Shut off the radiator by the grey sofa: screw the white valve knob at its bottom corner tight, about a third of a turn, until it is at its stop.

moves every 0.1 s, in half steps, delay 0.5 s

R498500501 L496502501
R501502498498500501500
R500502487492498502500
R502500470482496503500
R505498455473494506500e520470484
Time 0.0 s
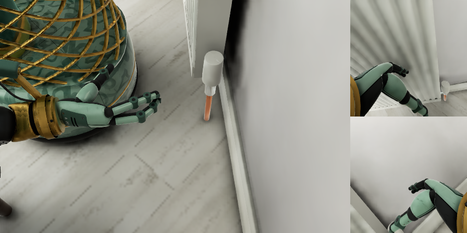C559 R481599326564510576577493436081t513490603i518589604m503590605e426548295 L491570392514592464409498458081t513510603i518411604m503411605e482495432

R515498444463490509500e525458480
R526494438455484509500e544452479
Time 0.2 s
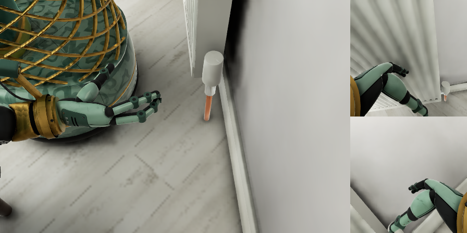C559 R481599326564511576577493436081t513490603i518589604m503590605e426548295 L491570392514592464409497458081t513510603i518411604m503411605e482495432

R540488444450478508500e559444481 L496500499
R553484461452472508500
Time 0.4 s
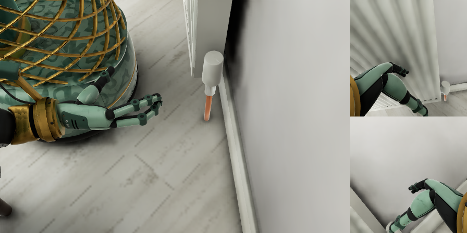C559 R481599324563514576578491437081t513490603i518589604m503590605e427547295 L491570392514592464409497458081t513510603i518411604m503411605e482495432

R565490487456468507500e601454502
R573500516461466507500e597470511 Le506510521
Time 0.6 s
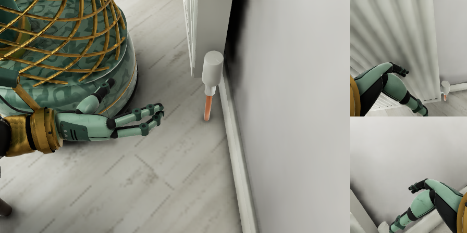C559 R482599318560525576580486441081t513490603i518589604m503590605e428543293 L491570392514592464409497458081t513510603i518411604m503411605e482495432

R578512546471466508500e583488519 Le509510518
R576526574485474513500e586510531
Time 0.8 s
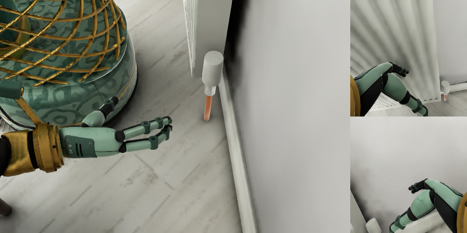C559 R486599311553541574584479451081t513490603i518589604m503590605e432537290 L491570392514592464409497458081t513510603i518411604m503411605e482495432

R563540594499482517500e596532543
R547548611508486519500e596544555 L494502500
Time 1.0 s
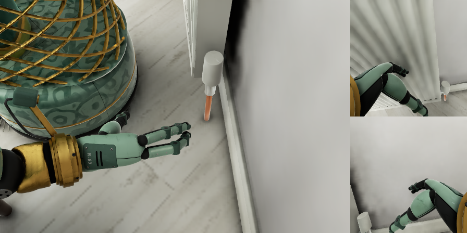C559 R492598307543556571590475465081t513490603i518589604m503590605e441530289 L491570392514592464409497458081t513510603i518411604m503411605e482495432

R529550619514492519500e583554561
R509548616516494520500e563558559
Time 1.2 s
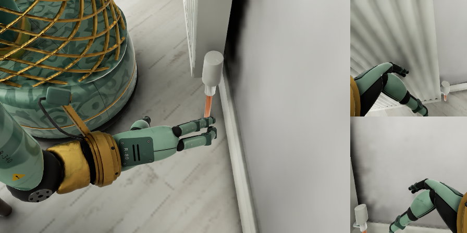C559 R501600310531567568595474482081t513490603i518589604m503590605e452527290 L491570392514592464409497458081t513510603i518411604m503411605e482495432

R495540604516496518500e547554555
R491528582513498515500e537544549
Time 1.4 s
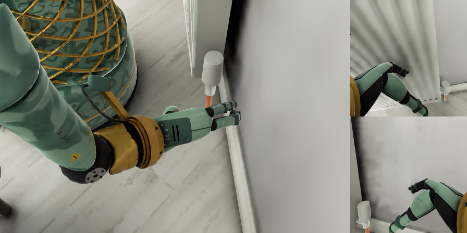C559 R509604318521571567597479492081t513490603i518589604m503590605e459527292 L491570392514592464409498458081t513510603i518411604m503411605e482495432

R489518555509500510500e523532537
R491508526504500505500
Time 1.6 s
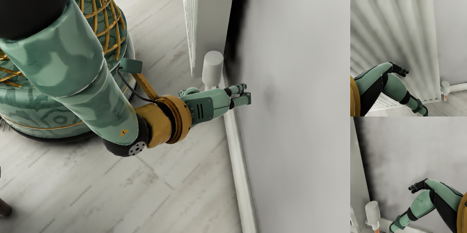C559 R514610331512570571599486496081t513490603i518589604m503590605e468530297 L491570392514592464409497458081t513510603i518411604m503411605e482495432

hold
R496498501
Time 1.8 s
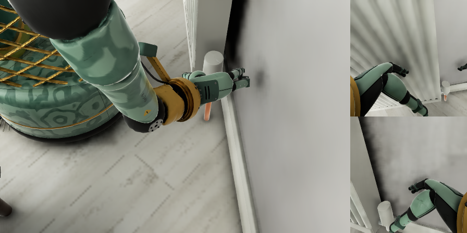C559 R515615344506566575600494498081t513490603i518589604m503590605e474536302 L491570392514592464409497458081t513510603i518411604m503411605e482495432

hold
hold
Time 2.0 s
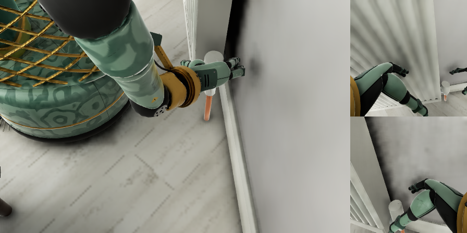C559 R514618352502562578600499498081t513490603i518589604m503590605e477540305 L491570392514592464409497458081t513510603i518411604m503411605e482495432

R501512510t500508501i500492501m500492500
R508526519t500512501i500488501m500488500
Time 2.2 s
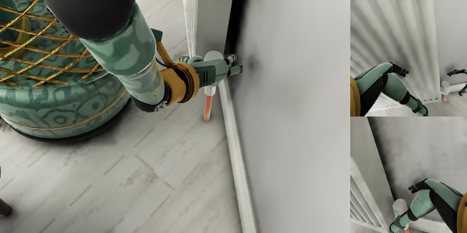C559 R514619354501562579600500498081t513490603i518589604m503590605e477541307 L491570392514592464409497458081t513510603i518411604m503411605e482495432

R509532522t500512501i500487501m500488500
R507532523500500500500t500512500i500489500m500488500
R502530522t500512500i500489500m500488500
R499524519t500512500i500490500m500488500
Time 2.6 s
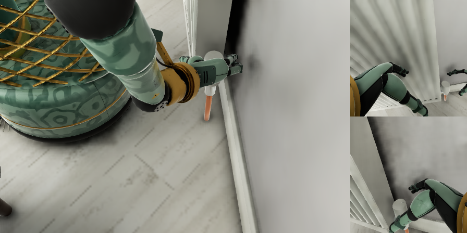C559 R514618354501562579600500498081t513490603i518589604m503590605e477541307 L491570392514592464409497458081t513510603i518411604m503411605e482495432

R498518515t500512500i500489500m500488500
R497512511t500511500i500488500m500488500
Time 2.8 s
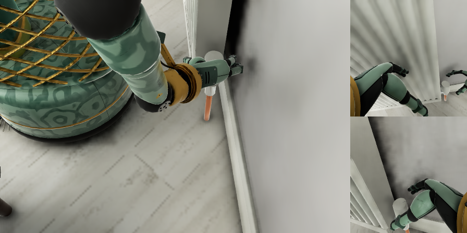C559 R515622355501562579600500498074t513496605i518582606m503583605e479544309 L491570392514592464409497458081t513510603i518411604m503411605e482495432

R493506506t500509500i500497500m500495500
Rt500504499i500496499m500499499
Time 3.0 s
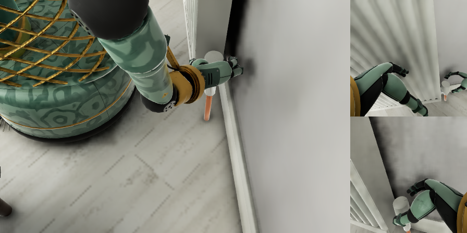C559 R517625358501561579600500498060t513503605i518575606m503576605e480548313 L491570392514592464409497458081t513510603i518411604m503411605e482495432

Rt501516496i499489497m500496498
R493502504500502500500t502526492i499481495m500491497
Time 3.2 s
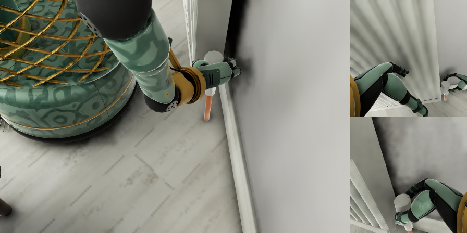C559 R517629360501561579600500498046t513510605i518568606m503569605e480551316 L491570392514592464409497458081t513510603i518411604m503411605e482495432

R493500504500506500500t502528491i499480494m500490497
R491500505499510502500t502529490i499479494m500489497
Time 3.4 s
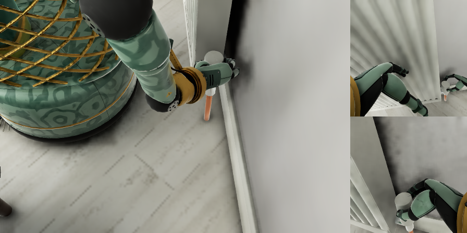C559 R518630361502561579600500498036t513514605i518563606m503563606e480552318 L491570392514592464409497458081t513510603i518411604m503411605e482495432

R491500505499520502500t502529491
R491502505500532500500
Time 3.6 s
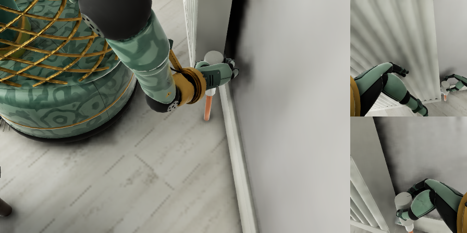C559 R518630361502561579600500498036t513515605i518563606m504563606e480553318 L491570392514592464409498458081t513510603i518411604m503411605e482495432

R491502505500536500500
R493502504500536500500
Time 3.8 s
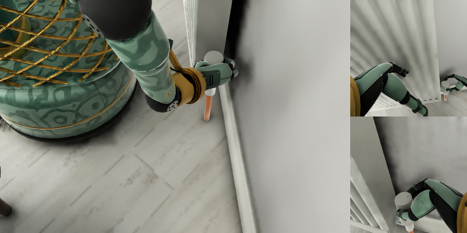C559 R518630361502561579600500497034t513516604i518562605m504563605e480553318 L491570392514592464409497458081t513510603i518411604m503411605e482495432

R493504504500536500500
R493504504498536501500
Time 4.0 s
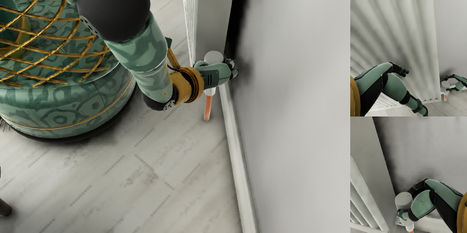C559 R518630361505561579600500493034t513516604i518562605m503563605e479553317 L491570392514592464409497458081t513510603i518411604m503411605e482495432

R493504506498536501500e491526519
R493504506500536500500
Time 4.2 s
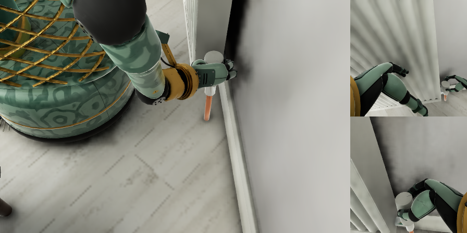C559 R518630361515561578598500482034t512516604i518562605m503562605e478554316 L491570392514592464409497458081t513510603i518411604m503411605e482495432

R493504506500536500500
R495504506500536500500
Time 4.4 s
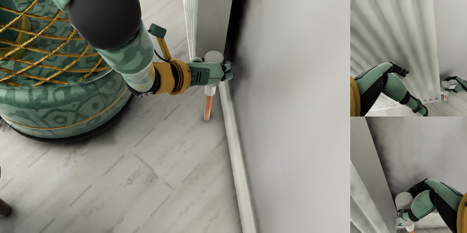C559 R517630361525561575595500468034t512516604i518562605m503562605e477555316 L491570392514592464409497458081t513510603i518411604m503411605e482495432

R495504506501536502500
R495504506501536502500
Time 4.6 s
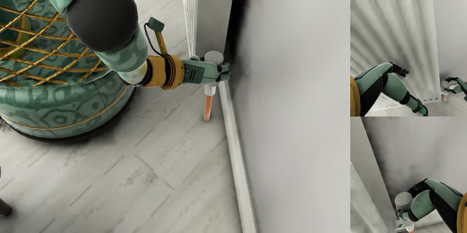C559 R517630361535561571590500456034t513516604i518562605m503562605e476557317 L491570392514592464409498458081t513510603i518411604m503411605e482495432

R496504507500536500500
R496504507498536501500
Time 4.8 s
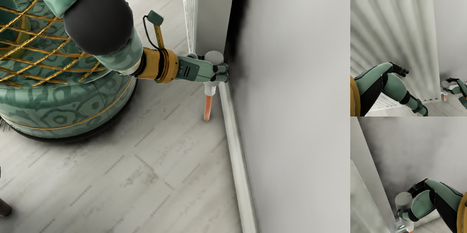C559 R517630361545561565583500443034t513516604i518562605m503562605e474559318 L491570392514592464409497458081t513510603i518411604m503411605e482495432

R495504506498530501500
R497504505500522500500
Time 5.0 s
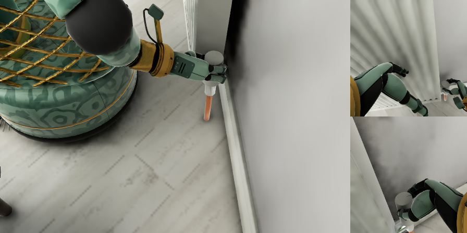C559 R517630361553561558574500433034t513516604i518562605m503562605e474562320 L491570392514592464409497458081t513510603i518411604m503411605e482495432

R497504503501512502500
R499504502501504502500
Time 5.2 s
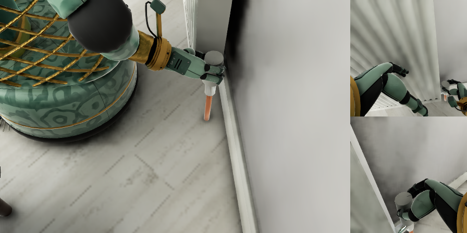C559 R517630361561561551564500423034t513516604i518562605m503562605e473564323 L491570392514592464409497458081t513510603i518411604m503411605e482495432

hold
hold
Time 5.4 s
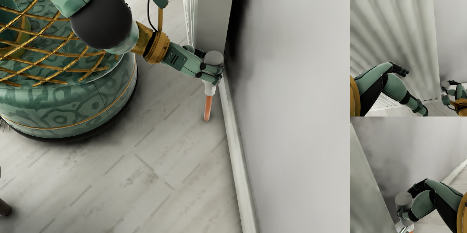C559 R517630361567562541552500415034t513516604i518562605m503562605e473566327 L491570392514592464409497458081t513510603i518411604m503411605e482495432

Rt501515497i500489498m500495499
R499504502500498500500t501500500i500499500m500499500
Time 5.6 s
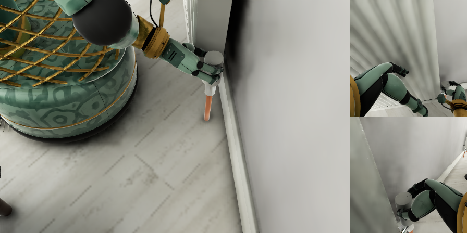C559 R517630361571561535544500410034t513516604i518562605m503562605e472568329 L491570392514592464409497458081t513510603i518411604m503411605e482495432

R501504502500492500500t500498500i500501500m500501500
R500502500500484500500t500497500i499502500m500502500
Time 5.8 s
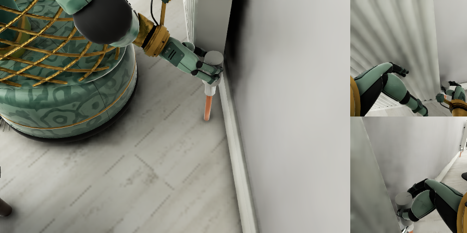C559 R517630361571562534543500410034t513516604i518562605m503562605e472568330 L491570392514592464409497458081t513510603i518411604m503411605e482495432

R502500499500474500500t499497500i499503500m500503500
R501500498500466500500t499492500i500507500m500508500
R499498498500464500500t500494500i500507500m500508500
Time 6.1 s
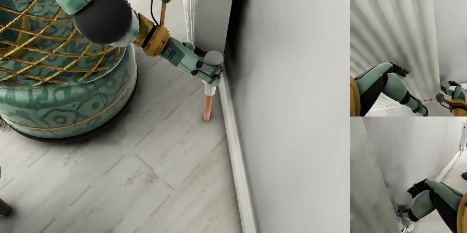C559 R517631361571562534543500410034t513516604i518562605m503563605e472568330 L491570392514592464409497458081t513510603i518411604m503411605e482495432

R499498496499466498500t500496500i500504500m500504500
R501500496499466498500
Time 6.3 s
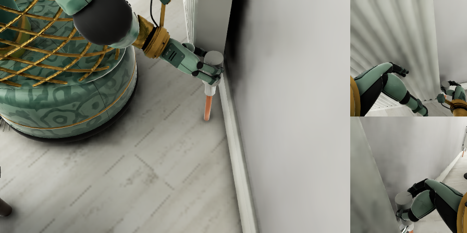C559 R517631361570562537547500412038t513514604i518564606m503564605e473567329 L491570392514592464409497458081t513510603i518411604m503411605e482495432

R501500498498464501500t500501500
R501498498498464501500e506484486
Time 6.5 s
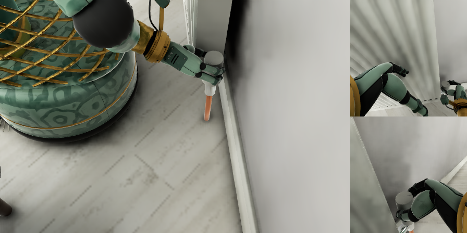C559 R517631362565561545556500417041t513512604i518566606m503566605e473566327 L491570392514592464409497458081t513510603i518411604m503411605e482495432

R501498498500466500500
R499500498500466500500
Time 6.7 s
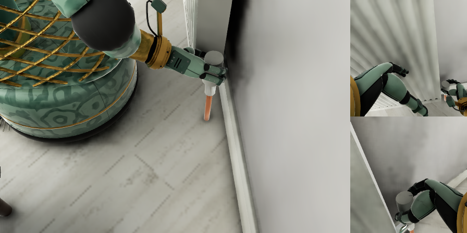C559 R517631362558561553567500426051t513507604i518571606m503571605e474564323 L491570392514592464409497458081t513510603i518411604m503411605e482495432

R499500498500464500500
R502498499500464500500
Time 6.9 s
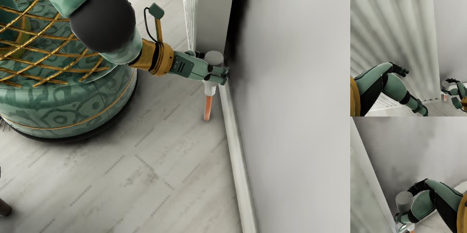C559 R517631362551561561576500436051t513507604i518571606m503571605e475562321 L491570392514592464409497458081t513510603i518411604m503411605e482495432

R500496500500466500500
R498496501500466500500
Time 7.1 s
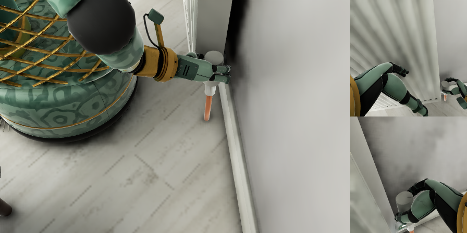C559 R517631361542561567585500447051t513508604i518571606m503571605e475559318 L491570392514592464409497458081t513510603i518411604m503411605e482495432

R498498501500466500500
R498498501500470500500
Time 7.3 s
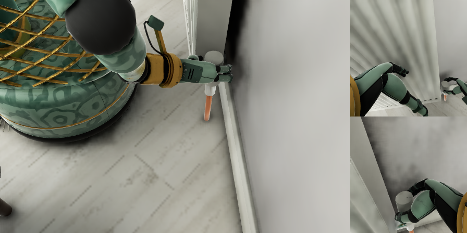C559 R517631361533561572591500459050t513508604i518571606m503571605e475557317 L491570392514592464409497458081t513510603i518411604m503411605e482495432

R498496501500478500500
R497496503500488500500
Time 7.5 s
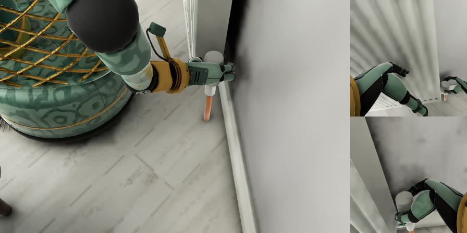C559 R517631361522561576596500471050t513508604i518571606m503571605e476556316 L491570392514592464409497458081t513510603i518411604m503411605e482495432

hold
hold
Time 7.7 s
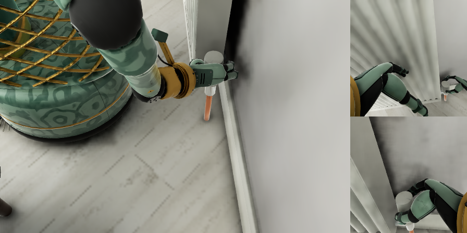C559 R517631361512561578599500484050t513508604i518571606m503571605e477554316 L491570392514592464409497458081t513510603i518411604m503411605e482495432

Rt500505500i500497500m500496500
Rt500512500i500489500m500488500
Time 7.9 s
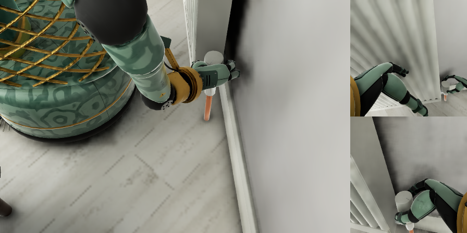C559 R517631361504561579600500495050t513508604i518571606m503571605e479554317 L491570392514592464409497458081t513510603i518411604m503411605e482495432

Rt500512500i500489500m500488500
R494496502500502500500t500510500i500489500m500489500
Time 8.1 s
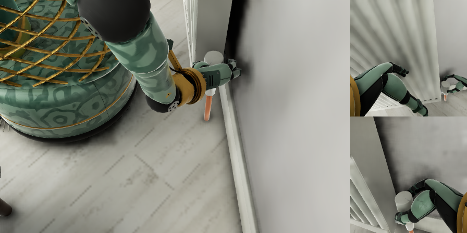C559 R518631361501561579600500498050t513508604i518571606m503571605e479553317 L491570392514592464409497458081t513510603i518411604m503411605e482495432

R492496502500504500500t500506499i500497499m500499499
R492498502500506500500t502518496i500491498m500496498
R492498502498512501500t503528491i499484495m501492496
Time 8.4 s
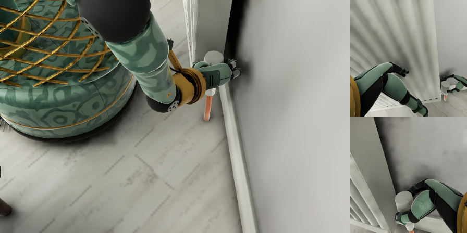C559 R518631361501561579600500498049t513509604i518570606m503570605e479553317 L491570392514592464409497458081t513510603i518411604m503411605e482495432

R492496502498520501500i499482495
R494498502500528500500t503529490i499479494m500487496
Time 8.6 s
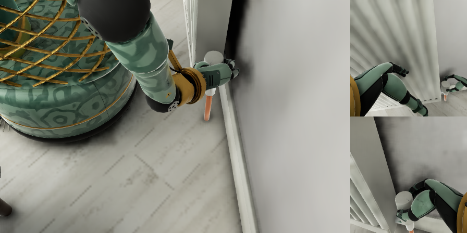C559 R518631361501561579600500498037t513515605i518564606m503564606e479553317 L491570392514592464409497458081t513510603i518411604m503411605e482495432

R494498502501534498500
R494498502499538498500
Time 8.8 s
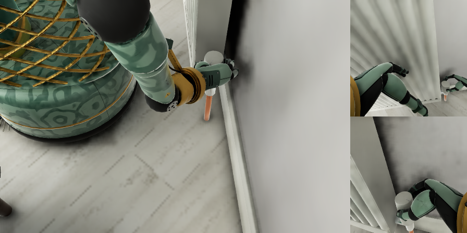C559 R518631361503561579600500497036t512515605i518563606m503563606e479553317 L491570392514592464409497458081t513510603i518411604m503411605e482495432

R494500502500538500500t505529490
R494500502500536500500e490524515
